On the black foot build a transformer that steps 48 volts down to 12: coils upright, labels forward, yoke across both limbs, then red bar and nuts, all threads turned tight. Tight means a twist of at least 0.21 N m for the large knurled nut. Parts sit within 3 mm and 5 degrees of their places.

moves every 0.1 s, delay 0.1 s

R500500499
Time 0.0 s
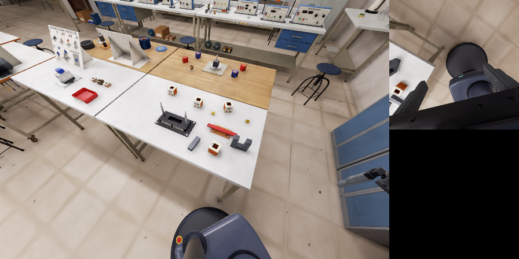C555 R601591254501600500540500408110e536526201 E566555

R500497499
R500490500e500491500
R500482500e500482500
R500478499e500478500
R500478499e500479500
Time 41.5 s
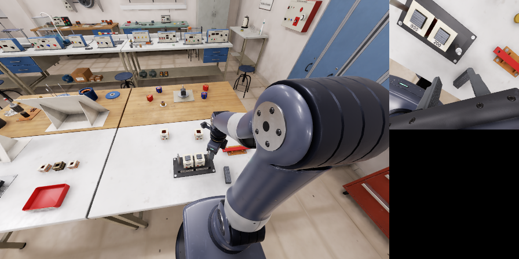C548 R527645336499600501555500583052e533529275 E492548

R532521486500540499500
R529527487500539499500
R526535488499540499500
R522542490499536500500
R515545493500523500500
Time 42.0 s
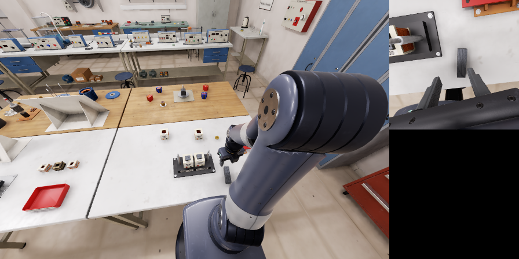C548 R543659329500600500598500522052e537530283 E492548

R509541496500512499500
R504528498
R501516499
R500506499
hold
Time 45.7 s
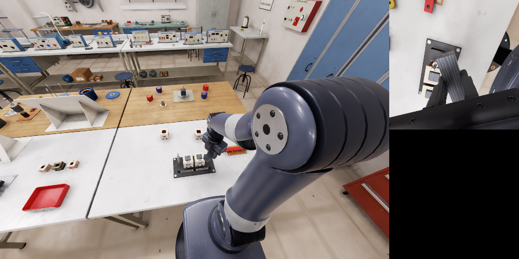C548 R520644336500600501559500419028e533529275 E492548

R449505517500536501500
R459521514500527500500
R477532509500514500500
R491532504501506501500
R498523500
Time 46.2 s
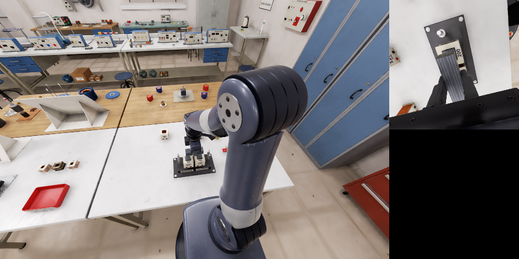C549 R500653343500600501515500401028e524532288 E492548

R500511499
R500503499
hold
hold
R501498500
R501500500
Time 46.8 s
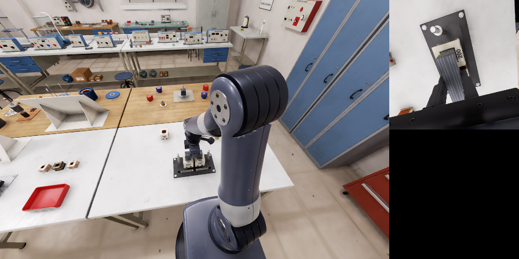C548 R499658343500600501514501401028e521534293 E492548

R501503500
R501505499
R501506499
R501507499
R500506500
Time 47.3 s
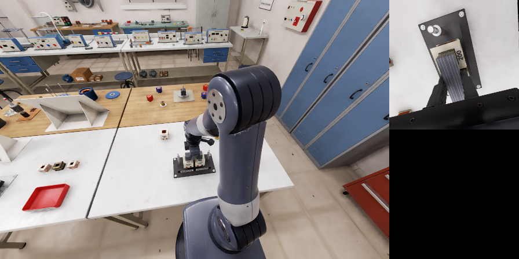C548 R499661343500600501514501401028e520535296 E492548

R500503500
hold
R501500500500500500500
hold
hold
R501498500
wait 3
R500500499500500500512
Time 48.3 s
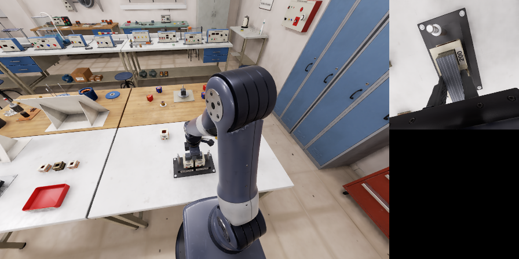C548 R499662343500600501514501401028e520536297 E492548

hold
hold
hold
R501497500
R501492500
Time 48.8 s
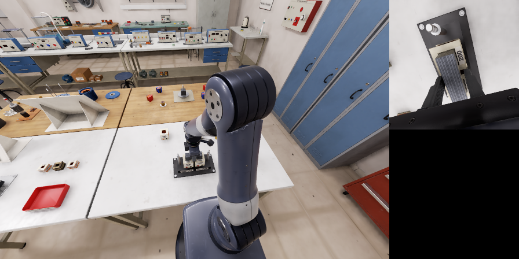C548 R499662343500600501514501401040e519536297 E492548

R502483500
R503470500
R509461503500500500506
R523460509
R538469516
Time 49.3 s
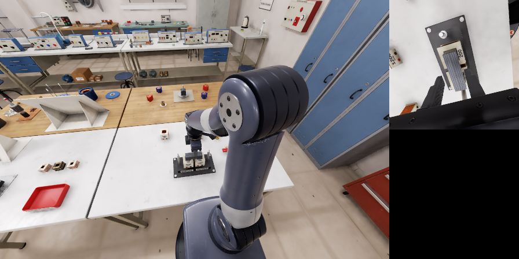C548 R502648344500600501514501401045e524532289 E492548

R550487520
R555503522
R556511523
R558513524
R556513523
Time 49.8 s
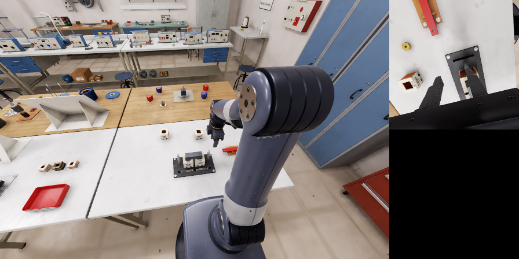C548 R529645356499600501514501401046e532532290 E492548

R556514522
R556517523500500499500
R553524522
R546535518
R537544514
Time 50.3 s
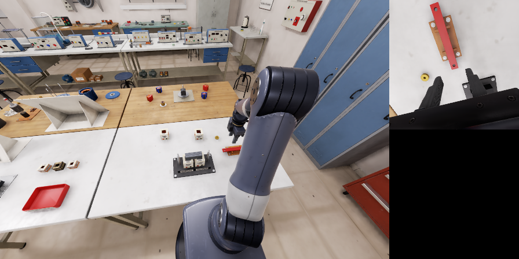C548 R556653367500600500514500401046e543538305 E492548

R524548509
R512544504
R505533501500500500500
R501519500
R500508500
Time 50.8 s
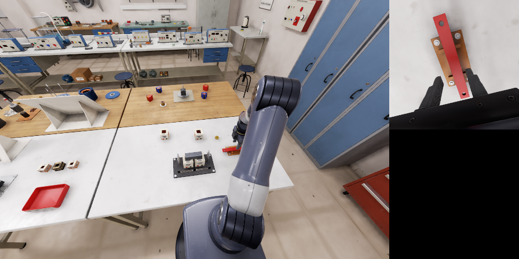C549 R568676371500600500514500401046e552551321 E492548

hold
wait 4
R499500498
hold
hold
hold
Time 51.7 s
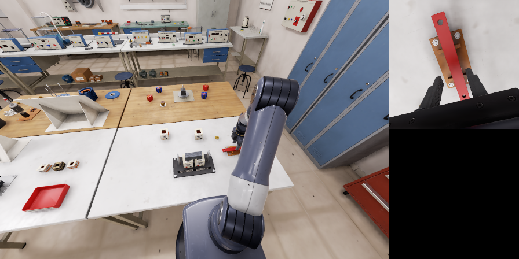C549 R567677371500600500514500401046e552552323 E492548

R500503498
R499508496
R499512496
R500515498
R500514499
R500510499
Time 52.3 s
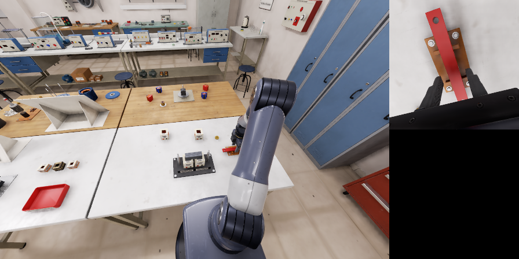C549 R567682370500600500514500401046e553554325 E492548

hold
hold
hold
R500500499500500500460
R500500499500500500460
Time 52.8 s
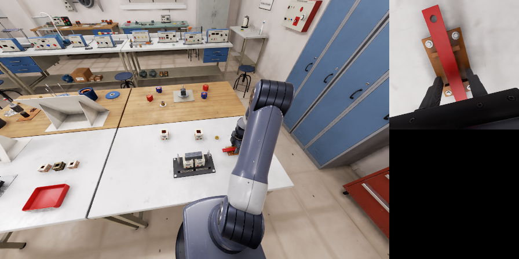C549 R567685370500600500514500401046e554556326 E492548

R500499499500500500460
R500499499500500500466
hold
hold
R500496500
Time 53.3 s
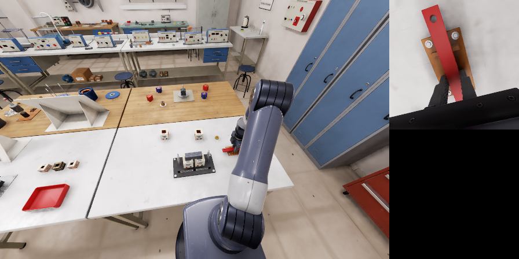C549 R567685370500600500514500401024e554556326 E492548

R500490500
R499477499
R497462498
R491451496
R482446492
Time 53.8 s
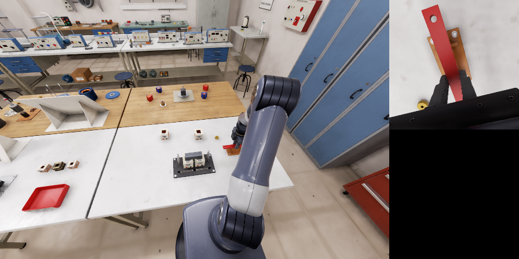C549 R566673370500600500514500401024e552550321 E492548

R471449488
R461455485
R454466482500500500500
R448475479
R445481478
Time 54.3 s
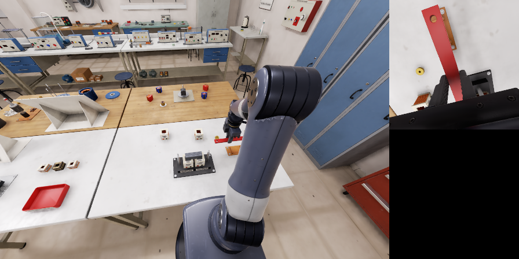C549 R546650362500600500514500401024e540536301 E492548

R444484478
R445485478
R444485478
R443485477
R445486478501500501500
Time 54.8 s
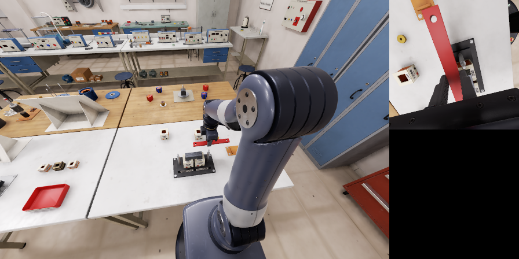C548 R516641350500600500514500401024e530531287 E492548

R451493481
R462505485
R476514490
R489516495
R497511499
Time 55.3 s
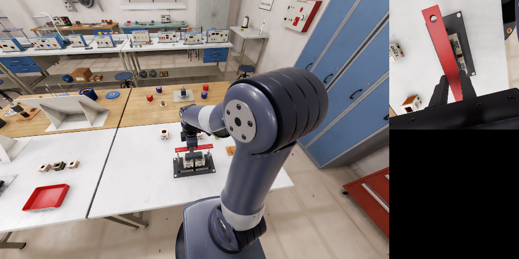C548 R495643342499600501514501401024e525530283 E492548

hold
hold
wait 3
R502499500
hold
R501499500
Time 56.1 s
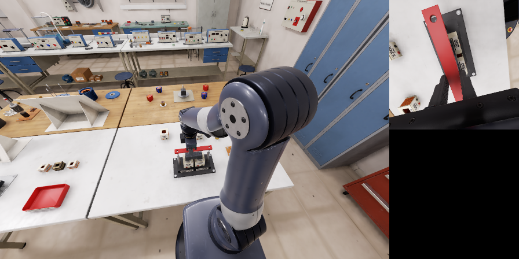C548 R495645342499600501514501401024e524531285 E492548

R500499500500500499500
hold
hold
R502501499
R502504499
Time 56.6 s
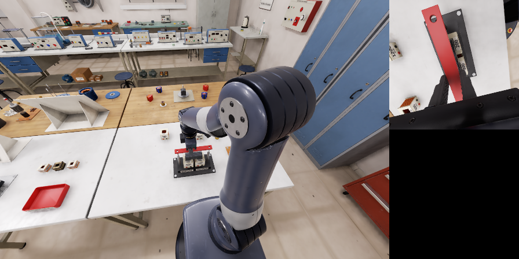C548 R495645342500600501514501401024e524531285 E492548

R501506500
R501507500
R501507500
R501507500
R501508500
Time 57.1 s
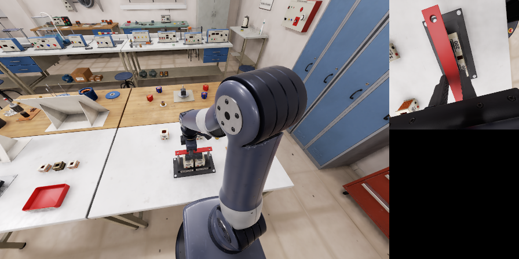C548 R495649342500600501514501401024e523532288 E492548

R501510499
R501512500
R501512500
R501509499
R501506499
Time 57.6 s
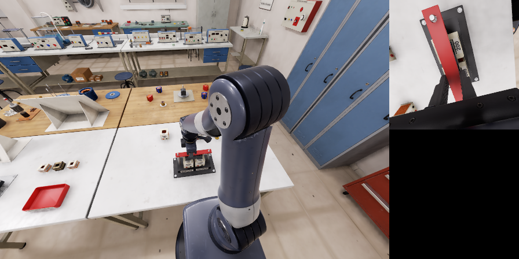C548 R495654343500600501514501401024e520534292 E492548

hold
hold
R501499500
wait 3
R501500500500500500512
hold
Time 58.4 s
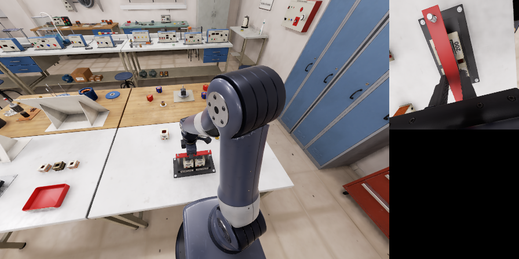C548 R495656342500600501514501401024e520534293 E492548

hold
hold
R500499499
R501495499
R502489500500500500512
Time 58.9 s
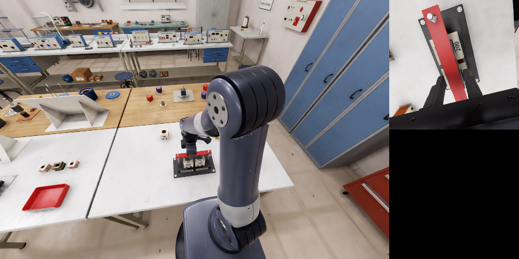C548 R495656342500600501514501401036e520534293 E492548

R504477503
R508465505500498500500
R522467514500492500500
R537478525500487500500
R546495532499484500500
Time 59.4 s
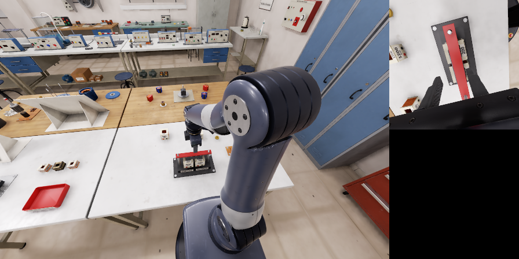C548 R502643347500600501522501402048e525531286 E492548

R549509533499482500500
R550517533500480500500
R551518534500478500500
R550517533500477500500
R550517533501476499500
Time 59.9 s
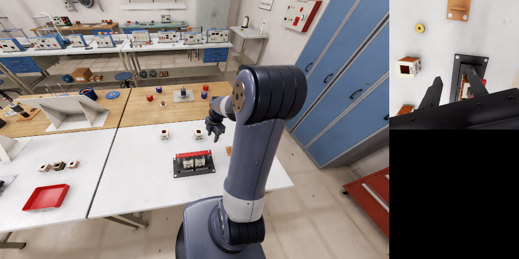C548 R528648366499600500556500417048e532535299 E492548

R550518533501476499500
R550518533500476500500
R550518533500475500500
R549517533501475499500
R549517533501476499500
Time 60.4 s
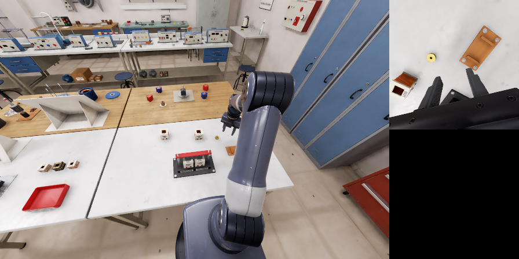C549 R553656382499600499584501446048e543546317 E492548

R550518534501477500500
R550518533501478500500
R550518533501478499500
R549517533501479499500
R548518533500481500500
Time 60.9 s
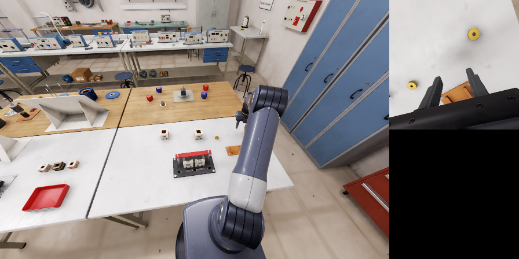C549 R582666402500600500600500491048e557563332 E492548

R543523529500484500500
R533528522501488499500
R520527513501493499500
R507521505
R501512501
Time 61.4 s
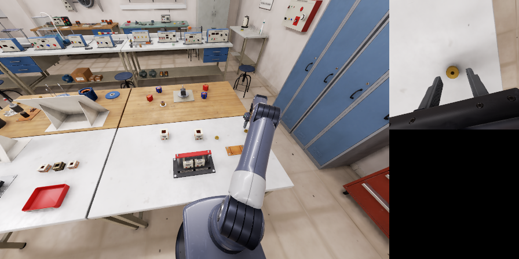C549 R600679414500600499599500514048e568588342 E492548

hold
hold
R499499499
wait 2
R499499499
R499499498
R499498498
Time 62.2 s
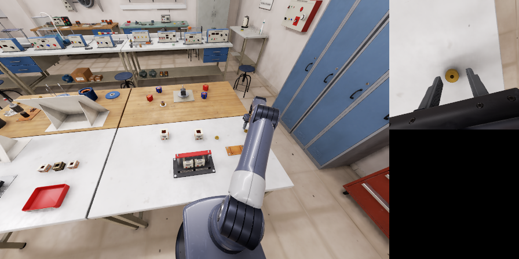C549 R600681415500600500599500513048e569590343 E492548

hold
hold
hold
R498503497
R496507495
R496511496500499500500
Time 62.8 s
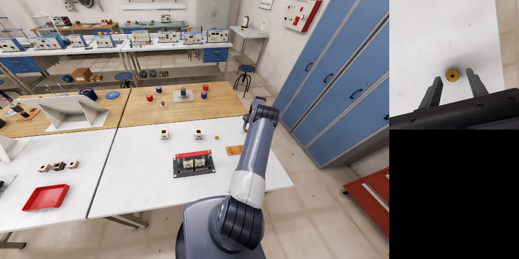C549 R599681414500600500599500513048e568590343 E492548

R498513498
R499513498
R500510498
hold
R500500499
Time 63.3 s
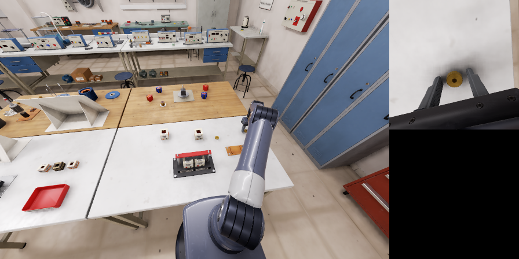C549 R598688413500600500599500514048e569592344 E492548

hold
hold
R499499499500500500460
R499499499500500500460
R500499499500500500460
R500499499500500500463
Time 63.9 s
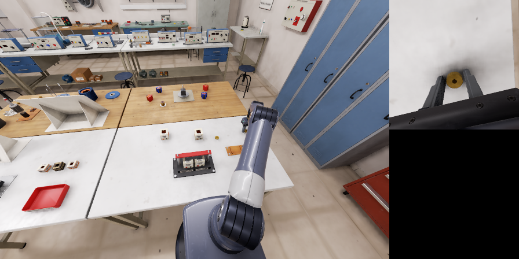C549 R598688413500600500599500514033e568592344 E492548

hold
hold
R500498499
R500492499
R499484498501499500500
R492473492501492500500
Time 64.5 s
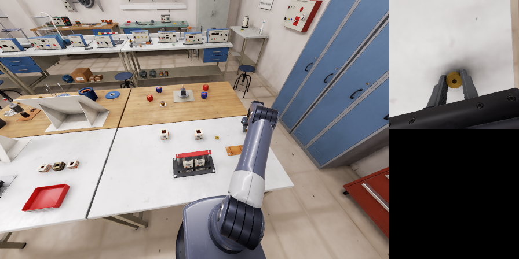C549 R598687413500600500599500514027e568592343 E492548

R483464485500484500500
R471466475499473500500
R461473467499464500500
R458478464500459501500
R460479465500458501500
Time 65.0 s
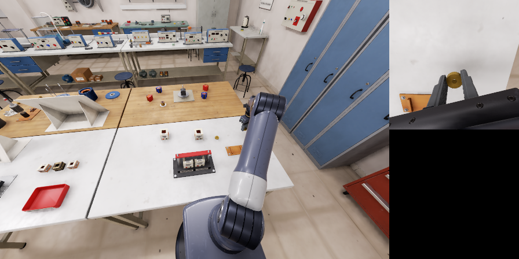C549 R587672403501600500586499551027e561570335 E492548

R462480466500458500500
R463481468499458500500
R464482469499457501500
R465483470500457501500
R467483471500458500500
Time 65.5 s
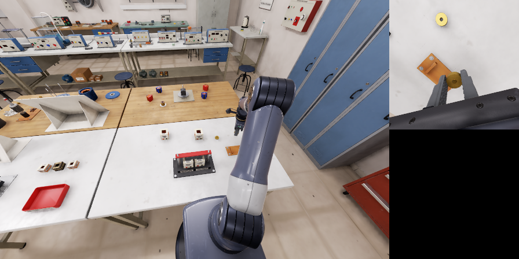C549 R566662385500600500523500597027e549551322 E492548

R466483470500458500500
R466483470500459501500
R466482470499458501500
R464481469499457500500
R462481467500458500500
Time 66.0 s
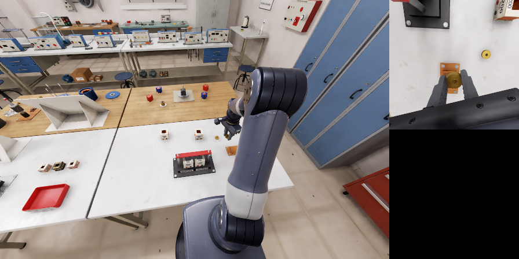C549 R549654371500600501454499589027e540539307 E492548

R460480465500458501500
R460480465500460501500
R463482468499466501500
R470485474499475501500
R479489482500484501500
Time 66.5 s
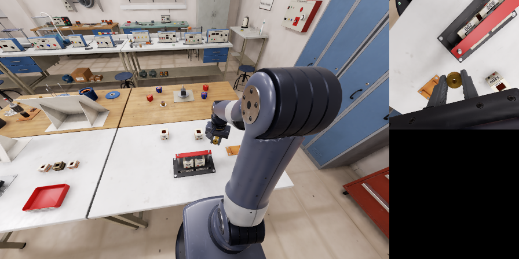C548 R526643351500600501403500525027e532531287 E492548

R487493489500491501500
R494496495499496500500
hold
R500500500500500500500
R501500500
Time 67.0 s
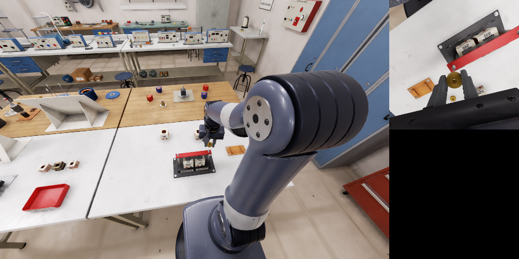C548 R519640346500600500400500508027e531529280 E492548

R501500500
R501503500
R501508500
R501515499
R500519499
R500516500
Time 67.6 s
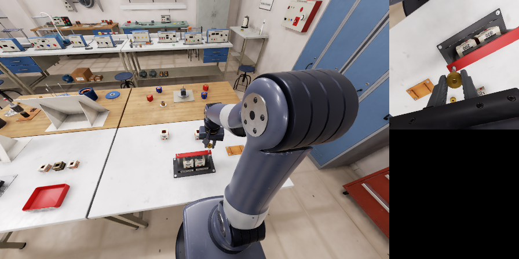C548 R520644346500600500400500508027e531530283 E492548

R500511500
R501506499
R501504500
R501502500
hold
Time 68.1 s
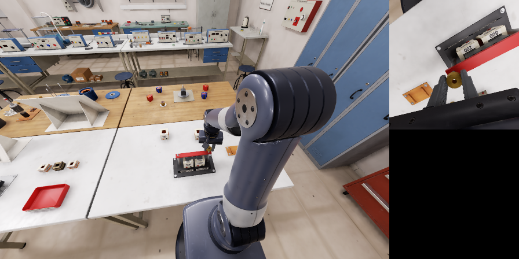C548 R520650346500600500400500508027e530531287 E492548

hold
R500500500
hold
hold
R500502499
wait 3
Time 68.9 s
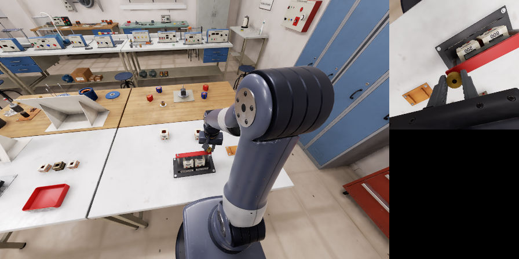C548 R519650345500600500400500508027e530531288 E492548

hold
hold
R501500500
R501500501
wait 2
R501503500
R501506500
R501507500
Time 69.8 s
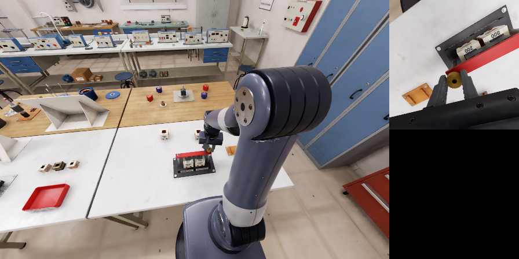C548 R520651346500600500400500508027e530531288 E492548

R501505500500504500500
R500502500500525500500
R500500500500547500500
R501500500500557500500
R501500501500559500500
